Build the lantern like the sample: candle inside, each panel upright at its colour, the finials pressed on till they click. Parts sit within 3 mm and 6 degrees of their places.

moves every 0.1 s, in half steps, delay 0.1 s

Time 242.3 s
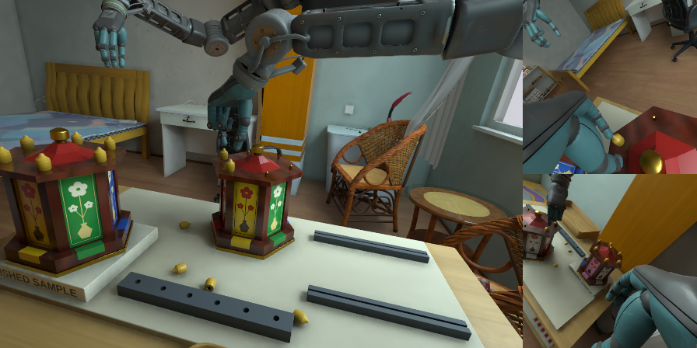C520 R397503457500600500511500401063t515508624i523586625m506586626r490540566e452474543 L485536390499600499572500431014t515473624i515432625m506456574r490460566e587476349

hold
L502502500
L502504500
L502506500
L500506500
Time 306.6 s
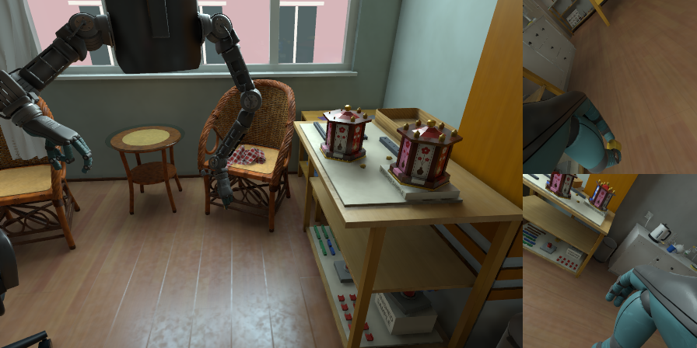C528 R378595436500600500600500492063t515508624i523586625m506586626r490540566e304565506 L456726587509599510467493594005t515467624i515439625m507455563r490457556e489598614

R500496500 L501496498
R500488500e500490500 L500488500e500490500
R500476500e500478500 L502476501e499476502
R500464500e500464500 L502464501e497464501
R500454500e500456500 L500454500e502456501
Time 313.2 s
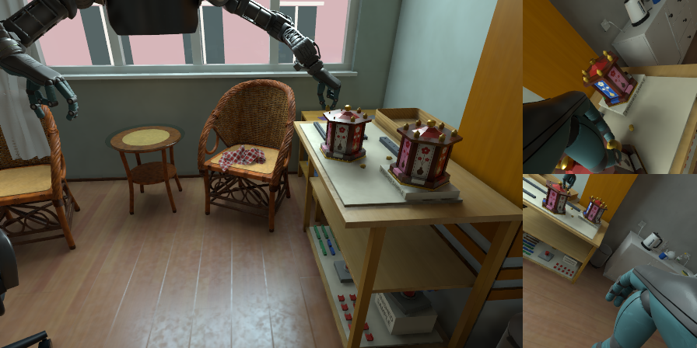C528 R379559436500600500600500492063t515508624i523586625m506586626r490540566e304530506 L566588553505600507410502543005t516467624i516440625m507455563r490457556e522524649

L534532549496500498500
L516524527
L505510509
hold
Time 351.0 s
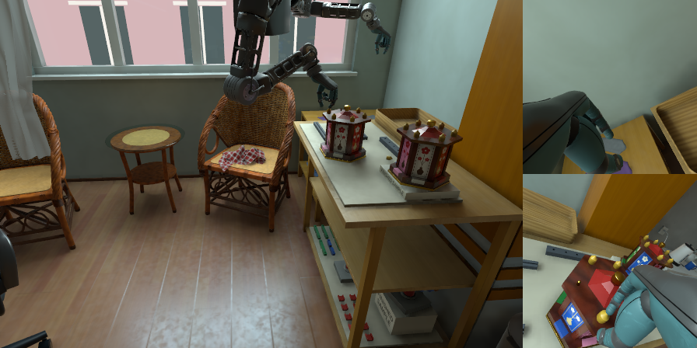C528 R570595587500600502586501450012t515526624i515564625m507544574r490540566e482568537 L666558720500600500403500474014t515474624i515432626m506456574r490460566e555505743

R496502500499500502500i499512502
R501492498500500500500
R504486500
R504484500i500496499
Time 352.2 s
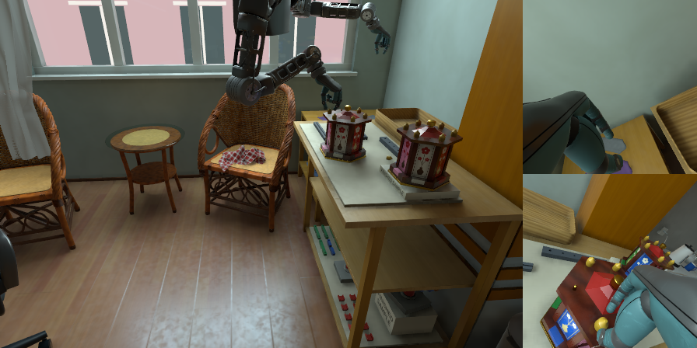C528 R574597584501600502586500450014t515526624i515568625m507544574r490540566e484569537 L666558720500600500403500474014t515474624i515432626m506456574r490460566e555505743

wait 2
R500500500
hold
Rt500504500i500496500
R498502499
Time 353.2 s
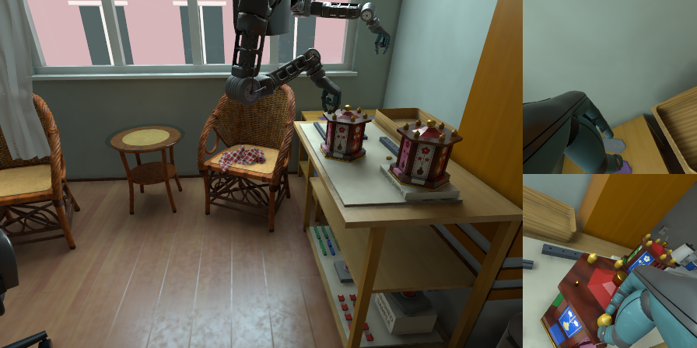C528 R574599584501600502586500450007t515531624i515563625m507544574r490540566e484569536 L666558720500600500403500474014t515474624i515432626m506456574r490460566e555505743

Rt500502499i500498499
Rt501507498i501493498m500500498r500500499
Rt501513496i502488496m500500497r500500497
R500498500t501514496i502487496m500500497
R500496500t501514496i502486496m500500497r500500497
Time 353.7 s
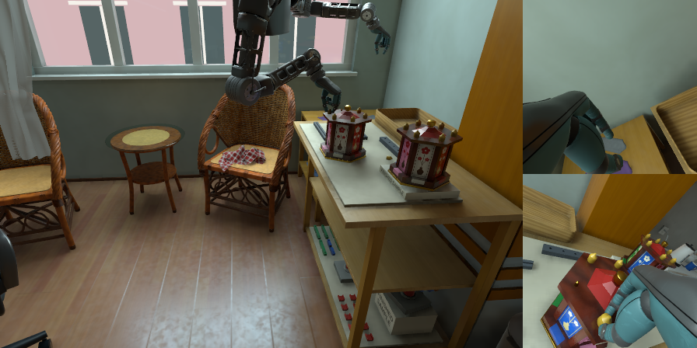C528 R574599584501600502586500450004t515533624i516561625m507544572r490540564e484569536 L666558720500600500403500474014t515474624i515432626m506456574r490460566e555505743

R499494502m500500497r500500497
R499494502m500500497
R500496500i502487495m500500497r500500497
hold
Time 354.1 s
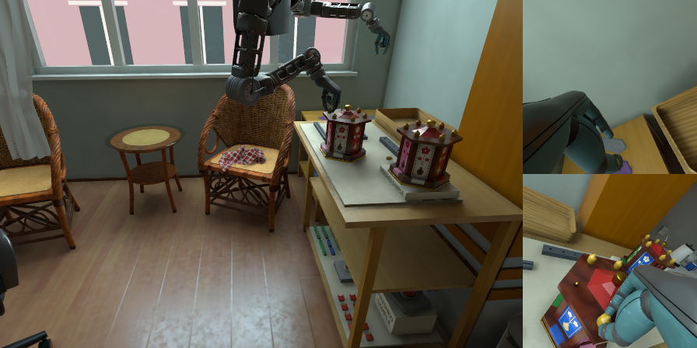C528 R574599584501600502586500450004t515533624i515560626m507544568r490540560e484569536 L666558720500600500403500474014t515474624i515432626m506456574r490460566e555505743

Rm500500497r500501497
hold
Rt501511497i502490497
R500504500t500504499i500497499m500500501r500499501
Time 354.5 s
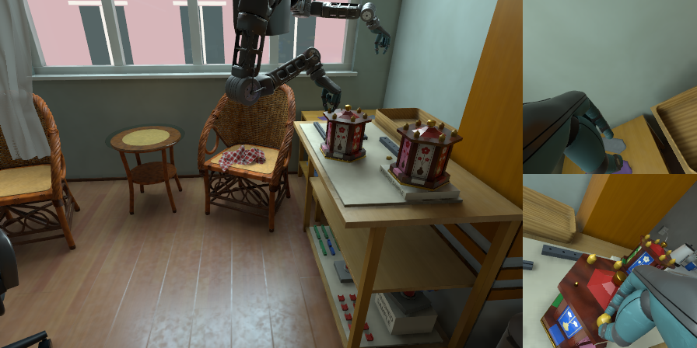C528 R574598584501600502586500450004t515533624i516560625m507544565r490541557e484569536 L666558720500600500403500474014t515474624i515432626m506456574r490460566e555505743

R500506500t500499500i500501500
R500504500t500497500i499503500
R500502500t500495500i500504500m500500501
Rt500494500i500506500m500500502r500500504
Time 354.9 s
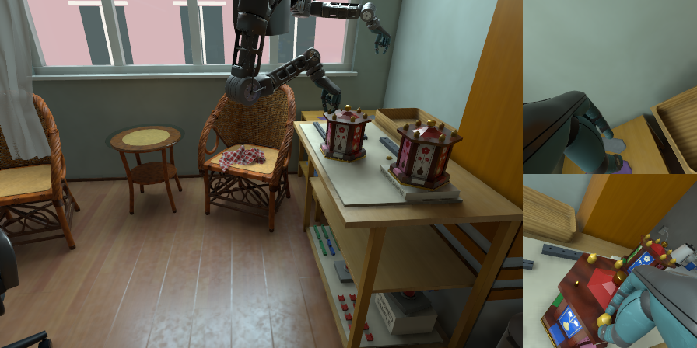C528 R574599584501600502586500450008t515531624i515563625m507544566r490540558e484568536 L666558720500600500403500474014t515474624i515432626m506456574r490460566e555505743

R500498500t500496500i500504500m499501504r500500505
R500478500r500500505
R503458499m500500502r500500504
R515442487m500500502
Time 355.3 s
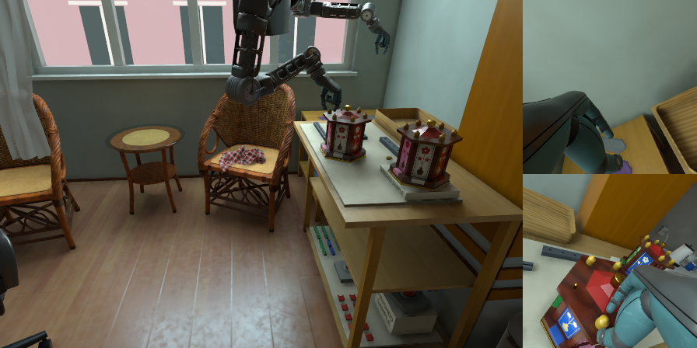C528 R574596584501600502586500450015t515526624i515568626m506545570r490540564e484569536 L666558720500600500403500474014t515474624i515432626m506456574r490460566e555505743

R530434470500504500500m500500502
R547428447500520500500m500500502r500500501e550508515
R555430431500534500500m500500502
R551438431500532500500
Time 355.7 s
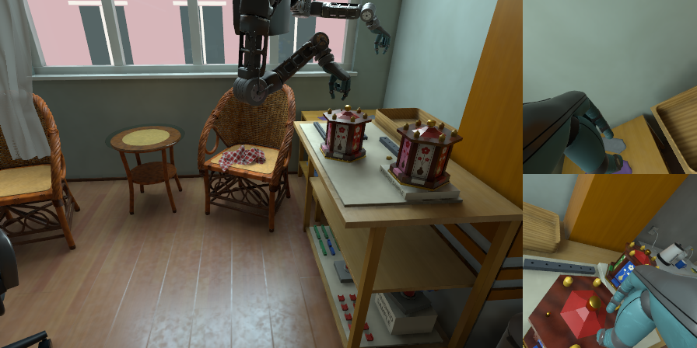C528 R581582576501600502581500441015t515526624i515568625m506544572r490540566e491570539 L666558720500600500403500474014t515474624i515432626m506456574r490460566e555505743

R538450443500524500500m500499501
R523470466500514500500m500499501
hold
hold
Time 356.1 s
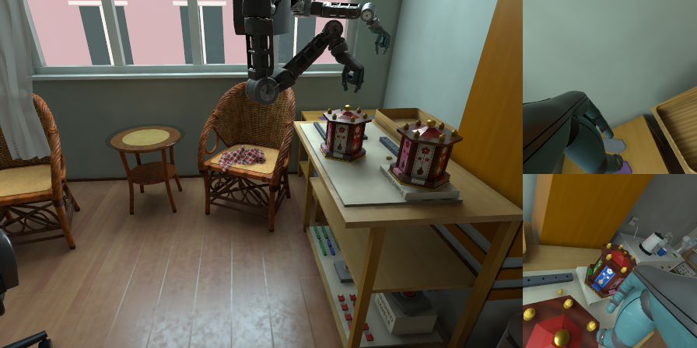C528 R588573566501600502571501430015t515526624i515568625m507544574r490540566e501571543 L666558720500600500403500474014t515474624i515432626m506456574r490460566e555505743

hold
R500500500 B500500501
B499500509
B499500525
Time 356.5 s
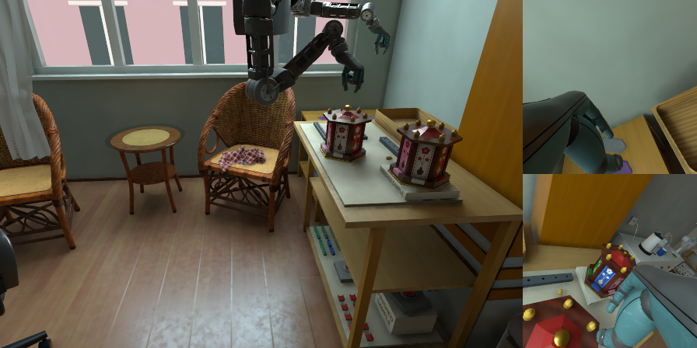C528 R588573566501600502571500430015t515526624i515568625m507543574r490540566e501571543 L665558720500600500404500474014t515474624i515432626m506456574r490460566e555505743

B498499542
B498499555
B498499563
B498500565
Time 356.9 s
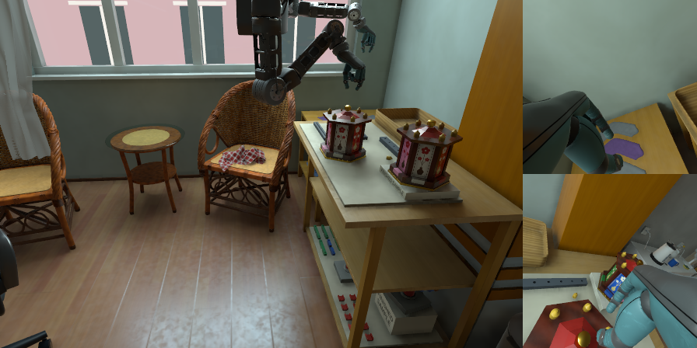C528 R592573577501600502580500440015t515526624i515568625m507543574r490540566e508571543 L648558741500600500408500461014t515474624i515432626m506456574r490460566e539505747

B497500561
B498500552
B499500539
B499500523
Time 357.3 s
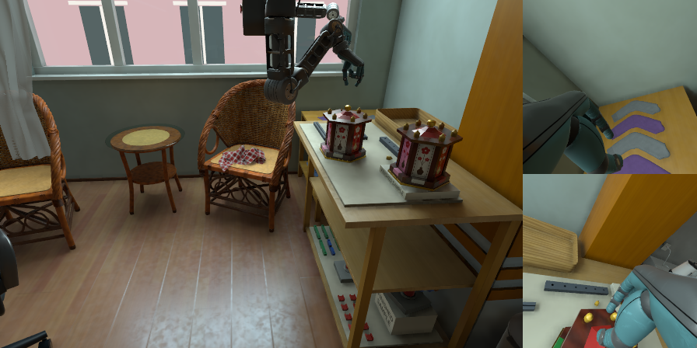C528 R595573593501600502589500455015t515526624i515568625m507543574r490540566e519571544 L622558763500600499416500446014t515474624i515432626m506456574r490460566e512505751

hold
hold
hold
hold
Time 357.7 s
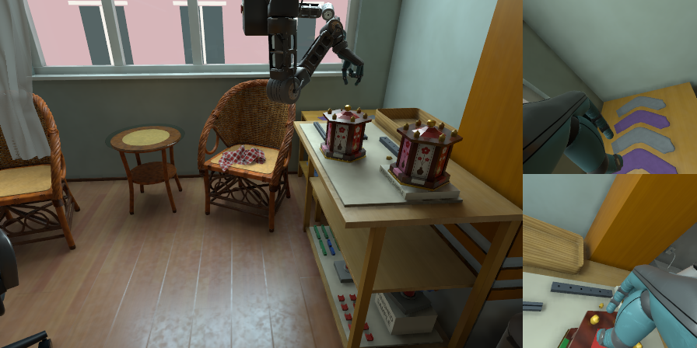C528 R596573595501600502590500457015t515526624i515568625m507543574r490540566e521571545 L618558766500600500417500444014t515474624i515432626m506456574r490460566e506505751

hold
R514518507t500498500i500502500
R533540515
R551562524500508500500
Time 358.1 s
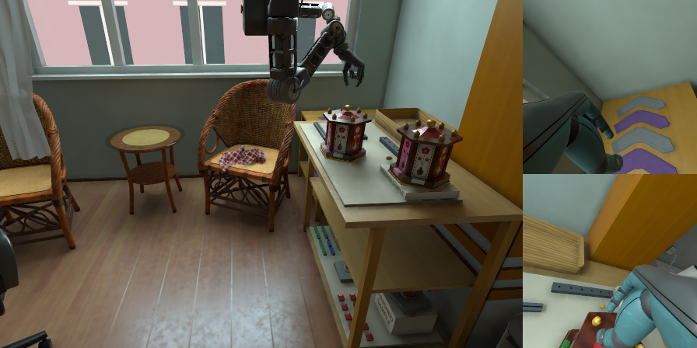C528 R598576596501600502590500457016t515525624i515569625m507543574r490540566e521571545 L618558766500600500417500444014t515474624i515432626m506456574r490460566e506505751

R561578525497516501500
R568588521496522503500
R571592514496526503500e545494537
R570592507495530502500e567488523
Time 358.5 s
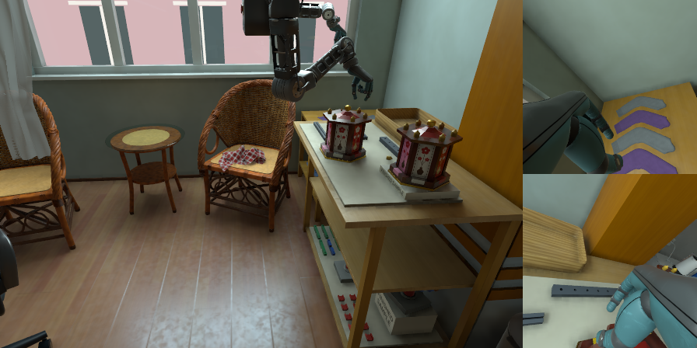C528 R611593601499600500584501446017t515524624i515570626m507543574r490540566e526570552 L618558766500600500417500444014t515474624i515432626m506456574r490460566e506505751

R571592496494534504500e583482511
R569590482494538504500e589476509
R566588467493542506500e588470511
R560584449494544508500e586466510
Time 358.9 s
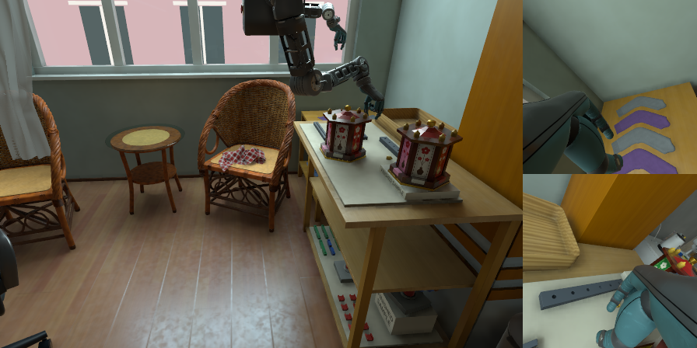C528 R627613599495600496567500426018t515524624i515570626m507543574r490540566e543566556 L618558766500600500417500444014t515474624i515432626m506456574r490460566e506505751

R552576432496546509500e584460500
R540560411495546511500e571462491
R529546397495542511500e551470491
R516532392495536511500e529484481
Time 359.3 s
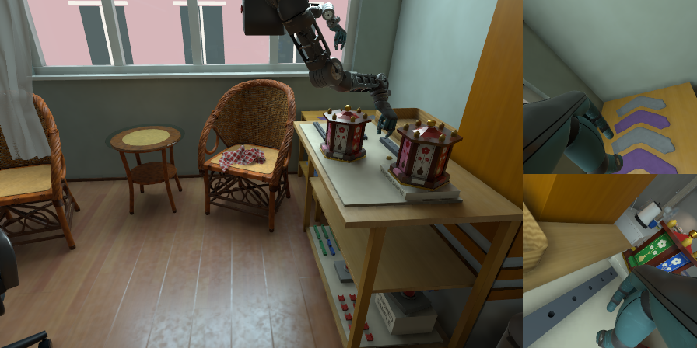C528 R637628583486599495538501407018t515524624i515570626m507543574r490540566e561558557 L618558766500600500417500444014t515474624i515432626m506456574r490460566e506505751

R502520397497528512500e516494470
R496508414498516510500e504500464
R494504437497504507500
R495502469498500504500
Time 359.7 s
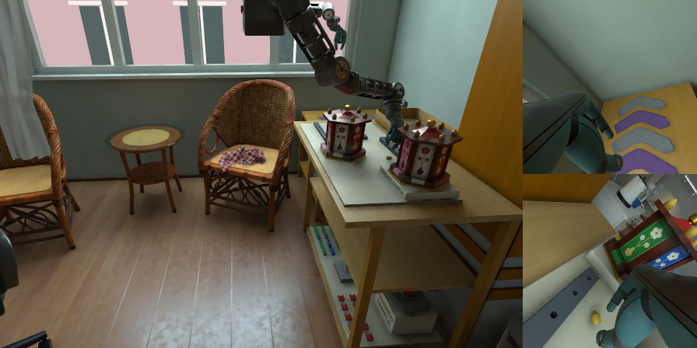C528 R638632562478597496521501402018t515524624i515570626m507543574r490540566e565556551 L618558766500600500417500444014t515474624i515432626m506456574r490460566e506505751

hold
hold
hold
R507510499500506500500
R512520497500510500500
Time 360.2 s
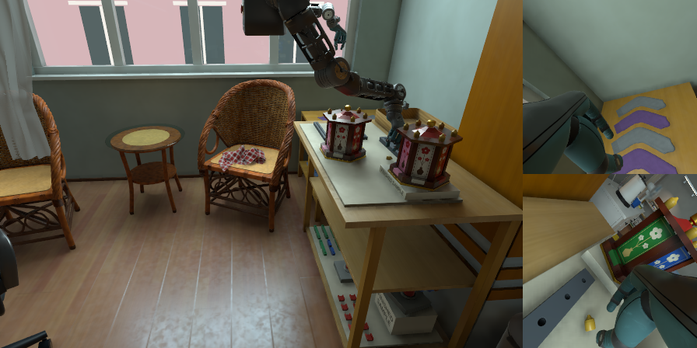C528 R637632560476597495521500402018t515524624i515570626m507543574r490540566e564556549 L618558766500600500417500444014t515474624i515432626m506456574r490460566e506505751

R510520498500508500500
R500518500
R494518499
R494518499
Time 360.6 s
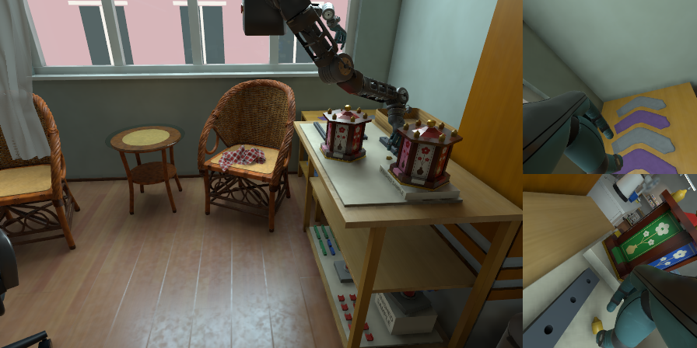C528 R639636559476597497516500401018t515524624i515570626m507543574r490540566e568553553 L618558766500600500417500444014t515474624i515432626m506456574r490460566e506505751

R494528499
R490536498
R492524498
hold
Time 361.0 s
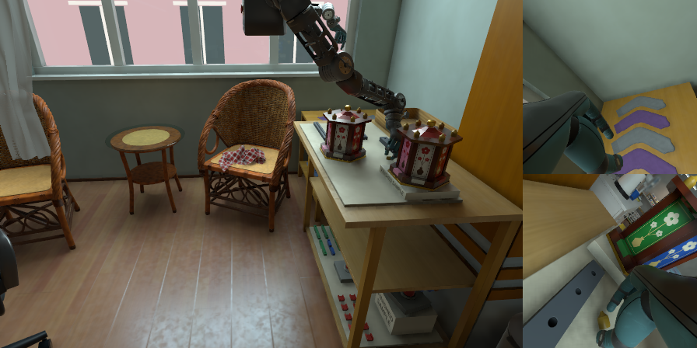C528 R637642559476597497516500401018t515524624i515570626m507543574r490540566e569553555 L618558766500600500417500444014t515474624i515432626m506456574r490460566e506505751

hold
hold
R502502501500504500500t501506500i500495500
R502502501502506501500
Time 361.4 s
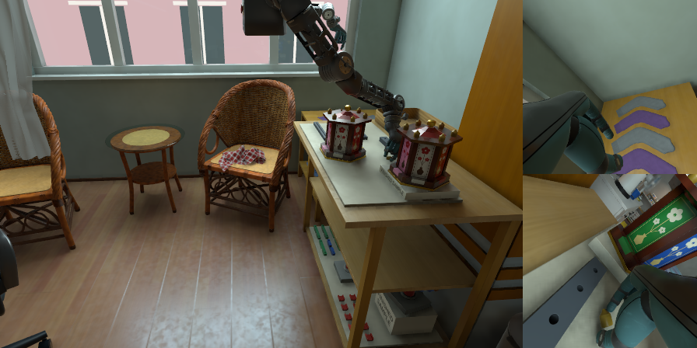C528 R637643559476597497516500401017t515524624i515569626m507543574r490540566e569553556 L618558766500600500417500444014t515474624i515432626m506456574r490460566e506505751

Rt500506500i500494500
R499502502t500505500i501493500
Rt500504500i501493500
Rt500499500
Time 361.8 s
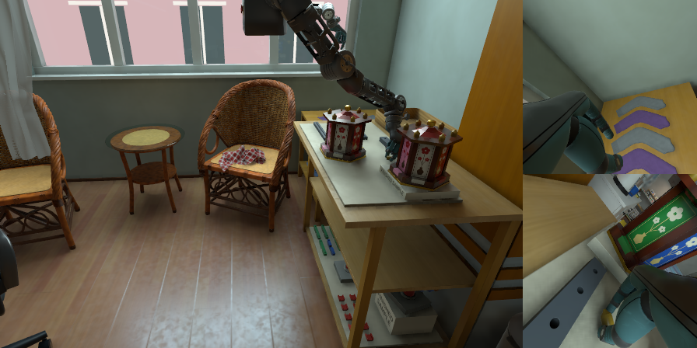C528 R637643559476597498513501401009t515531625i515566627m507543574r490540566e570551557 L618558766500600500417500444014t515474624i515432626m506456574r490460566e506505751

Rt500505498i501491497r500500499
Rt501511496i502486495m500500497r500500497
Rt501516495i502484494
R499500502m500500497r500500497
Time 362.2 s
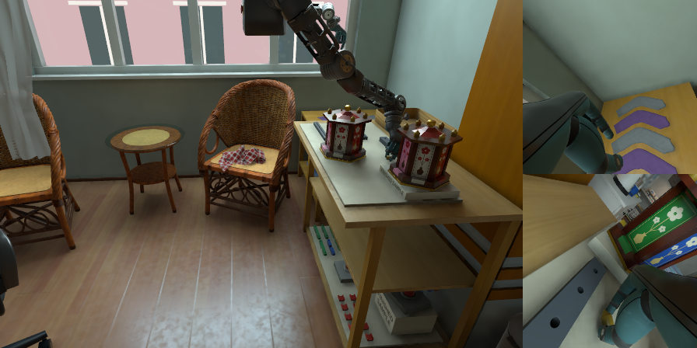C528 R637643559476597498513501401007t515531624i515563625m507544572r490540564e570551557 L618558766500600500417500444014t515474624i515432626m506456574r490460566e506505751

R499494502i502486496m500500497r500500497
R502482501500498500500t502513497i502488497m500500497
R504460500500490500500t501509498i501493498m500500497r500500497
R504438500500480500500t501507498i501494498m500500497
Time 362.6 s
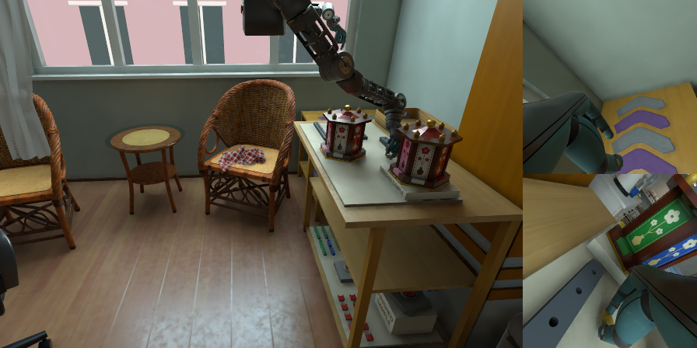C528 R637640559476597497515501401007t515531624i515563626m507544569r490540561e569552555 L618558766500600500417500444014t515474624i515432626m506456574r490460566e506505751

R507418499498468499500t501508498i501493498m500500497r500501498
R509402500498458499500t501510498i501491498m500500497r500501498
R512390497500446500500t501511497i501490497m500500497e475508417
R512384494500434500500t502512497i502488497m500501498r500501498e483498406
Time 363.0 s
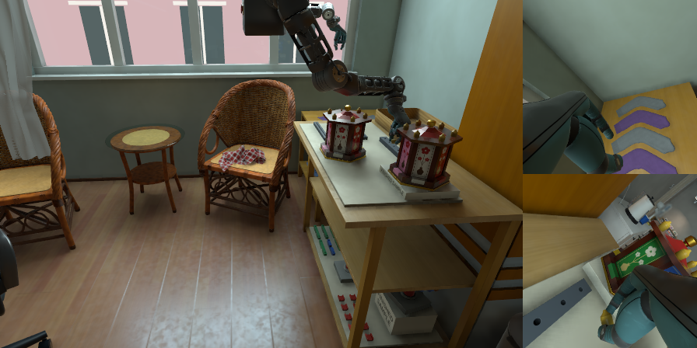C528 R639621560478597491540500409008t515531625i515564626m507544565r490541558e561558543 L618558766500600500417500444014t515474624i515432626m506456574r490460566e506505751

R510390489500428500500t501514496i502487496m500501498e486488405
R508400488500428500500t501515495i502486496r500501499e487480407
R506410487500428500500r500501499e487474410
R504418486500428500500e487468412
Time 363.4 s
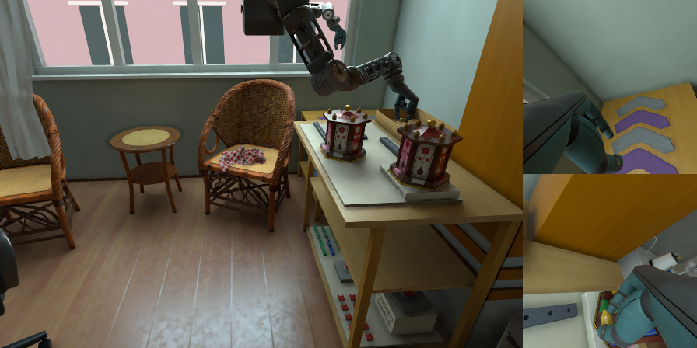C528 R641599557487597480581500442007t515532624i515563626m507545563r490542556e558556523 L618558766500600500417500444014t515474624i515432626m506456574r490460566e506505751

R501428485500428500500e482462412
R498436486500428500500e479454413
R494444484500428500500
R491450482500428500500
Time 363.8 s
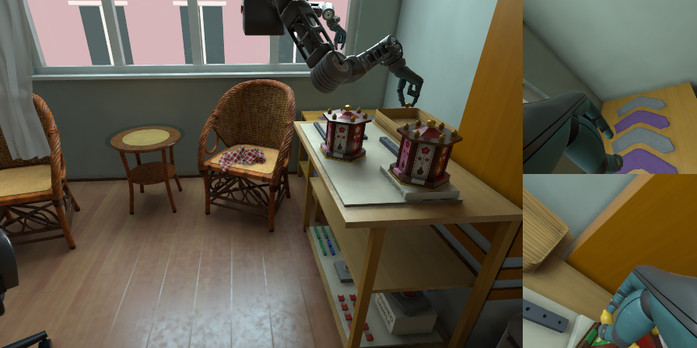C528 R641583554499597476600499493007t515532624i515564626m507545563r490543556e554548504 L618558766500600500417500444014t515474624i515432626m506456574r490460566e506505751

R489454481500428500500
R486460482500428500500
R484468483500428500500
R479474483499428502500
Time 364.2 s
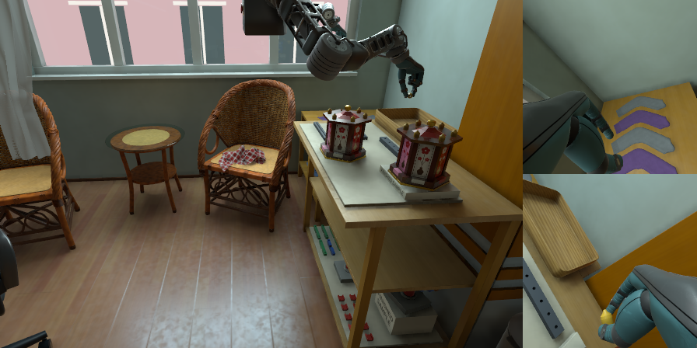C528 R638574550513597478589499546007t515532624i515564626m507545563r490543556e547534486 L618558766500600500417500444014t515474624i515432626m506456574r490460566e506505751

R475480482499428502500
R472486480502426501500
R467494480502428501500
R465500481501428503500
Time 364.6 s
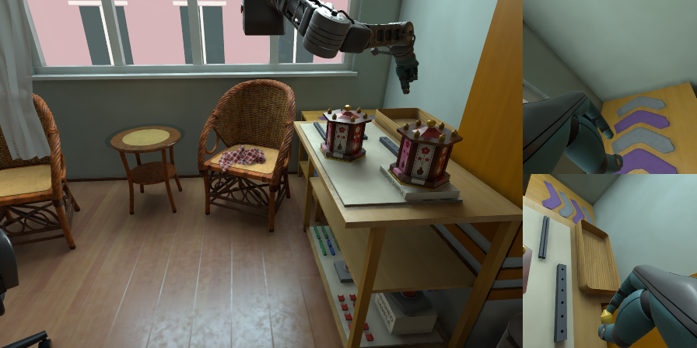C528 R632570547522597487552500586007t515532624i515564626m507545563r490543556e542518475 L618558766500600500417500444014t515474624i515432626m506456574r490460566e506505751

R459508483501428503500
R452516484502428501500
R443528484500426500500
R434540484500426500500
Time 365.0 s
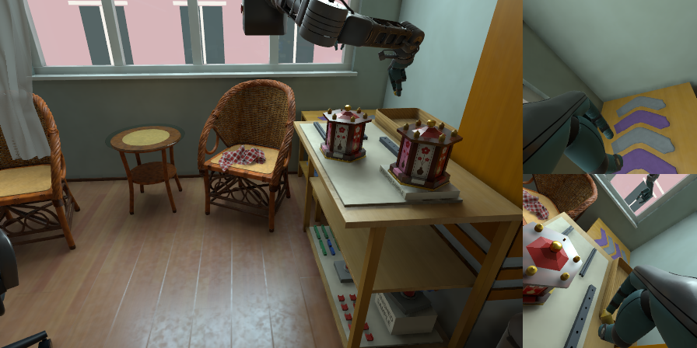C528 R622573544526597500501500600007t515532624i515564626m507545563r490543556e539511472 L618558766500600500417500444014t515474624i515432626m506456574r490460566e506505751

R422556487499430502500
R413572487499438502500
R411584491499460502500t502510497i502490497
R414590495499482502500t501506498i501493498
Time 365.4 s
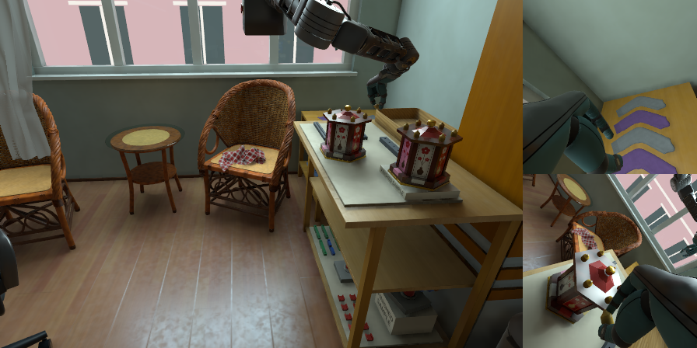C528 R605586541523597512454499589007t515532624i515564626m507545563r490543556e536512472 L618558766500600500417500444014t515474624i515432626m506456574r490460566e506505751

R417594498m500500501r500500501
R420596500m500500502
R429594500r500500502
R437590501t501508498
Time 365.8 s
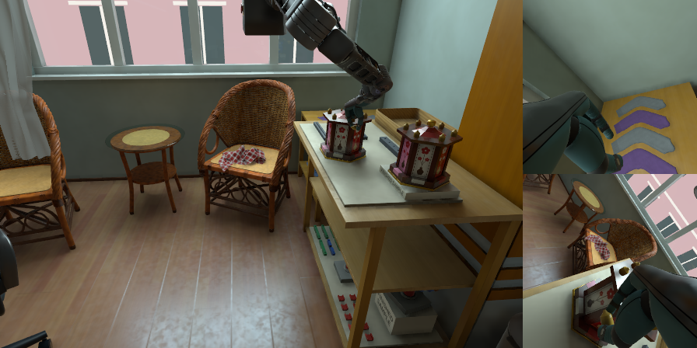C528 R587606541521597513450499587008t515531624i515563625m507545564r490543557e531512471 L618558766500600500417500444014t515474624i515432626m506456574r490460566e506505751

R446590501
R451592501
R459590503
R468586502e492550523
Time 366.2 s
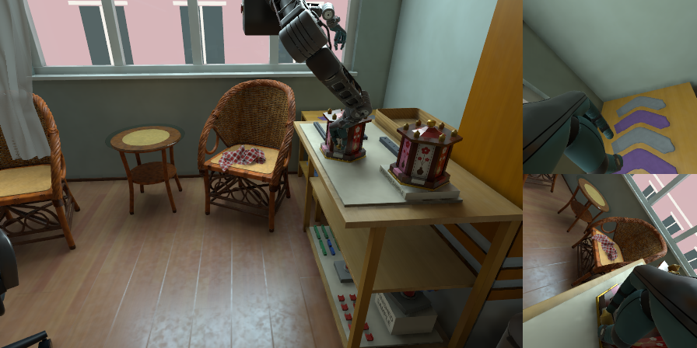C528 R575626542521597513451499587008t516531624i515564626m507545564r490543558e527520473 L618558766500600500417500444014t515474624i515432626m506456574r490460566e506505751

R479576501t501510498i501491498r500500499e496546522
R489562499t501511497i502490497m500500499
R496540500t501510498i501491498
R498520499t501507498i501493498
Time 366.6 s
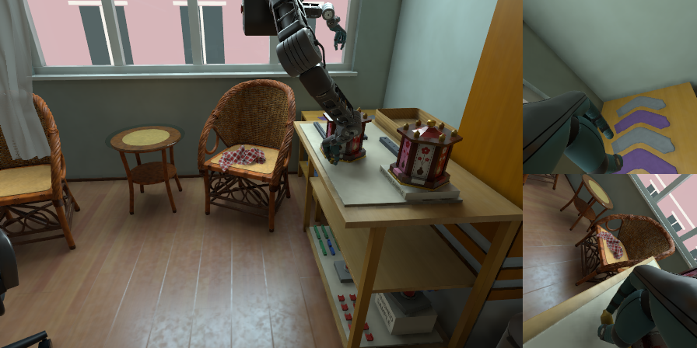C528 R571642542521597513451499587008t516531624i515563626m507545564r490543557e526531478 L618558766500600500417500444014t515474624i515432626m506456574r490460566e506505751

R501508498m500500501
R501506498r500500501
R500504500t500507498
hold
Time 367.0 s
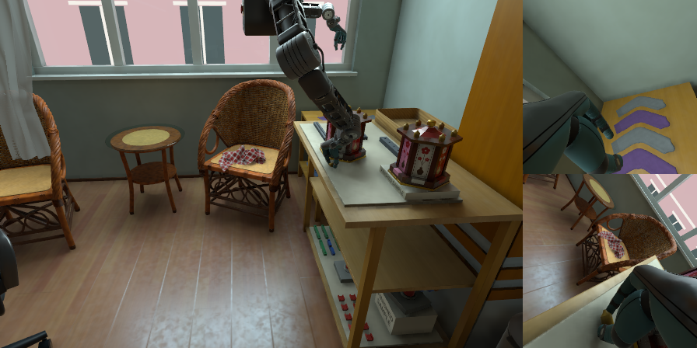C528 R571644542521597513451499587008t516531624i515564625m507545564r490543557e526533479 L618558766500600500417500444014t515474624i515432626m506456574r490460566e506505751

R500502500t500509498i501492498
Rt500508498i501493498
Rt501510497i502491498r500500499
Rt501511497i502490498m500500499
Rt501509498i501492498
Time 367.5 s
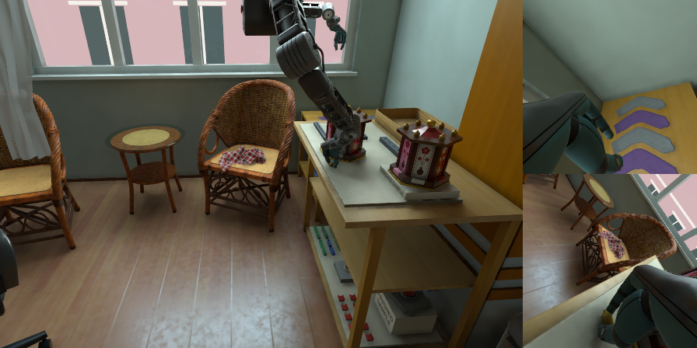C528 R571644542522597513451499587008t515531624i515564625m507545564r490543558e526533479 L618558766500600500417500444014t515474624i515432626m506456574r490460566e506505751

R499502502t500503499i500497499
Rt500498500i500501500m500500501r500500501
Rt500497500i500504500
Rt500495500i500506500
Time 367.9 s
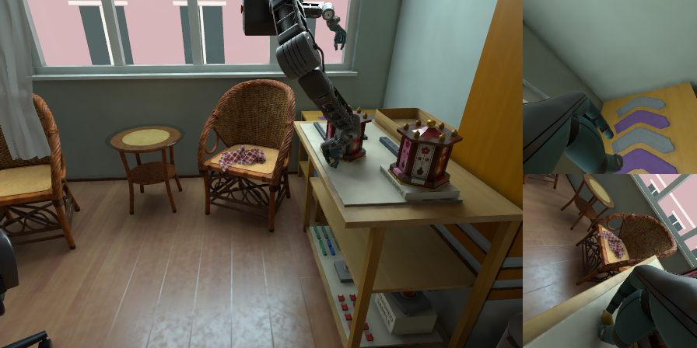C528 R571644542521597513451499587009t515530624i515564625m507545564r490543557e526533479 L618558766500600500417500444014t515474624i515432626m506456574r490460566e506505751

Rt500494500i500507500m500501503r500499504
Ri499507500m499500506r500498506
Rt500498500i499506500m499500506r500498506
Rm499499505r500499504
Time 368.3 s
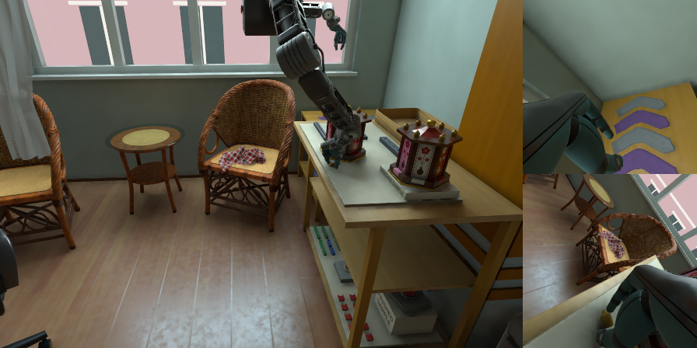C528 R571644542521597513451499587018t515524624i515569625m507545567r490541561e526533479 L618558766500600500417500444014t515474624i515432626m506456574r490460566e506505751

Rm500500502
Rt500503500i500499500m500499503r500500502
Rt501507499i501494499m500499501r500500499
Ri501493499m500500497r500500497
